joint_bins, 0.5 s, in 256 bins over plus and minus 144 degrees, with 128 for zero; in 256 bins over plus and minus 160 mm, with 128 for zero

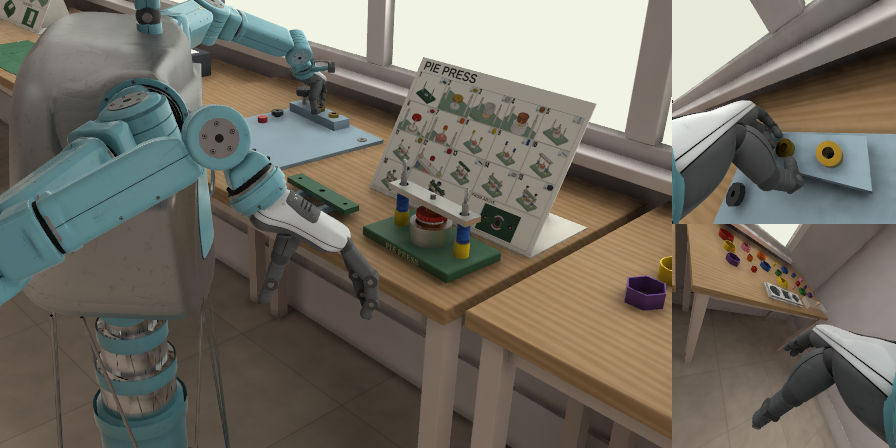R joints 114 128 -78 140 -95 81 -151, 271 -479 222, 0 0 -100, 96 -29 0, 96, tips 15 -12 123, 21 106 124, 4 106 125. L joints 99 79 -121 56 75 -38 66, 444 757 30, 10 -4 -99, -35 -94 0, 22, tips 17 -21 106, 17 -73 107, 6 -44 74. Torso joints 283. Base. Camera 165 -1267 710, 14 89 -44, 99 -15 1

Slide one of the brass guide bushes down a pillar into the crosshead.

128 128 128 128 128 128 128 255 128 128 128 128 128 128 128 128 128 128 128 128 128 128 128 128 37 128 124 128 129 134 128 128 128 128 128 128 128 128
